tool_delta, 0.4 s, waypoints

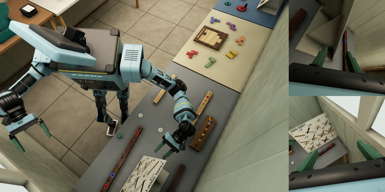R -514 807 242, 46 57 -68, -83 0 -55, 110. L 50 1069 249, -70 50 -52, -72 -49 49, 52. Base. Camera 1240, -3 86 50, 100 4 0

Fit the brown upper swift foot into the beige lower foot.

R500500500 L500505502499500499500 B500500500
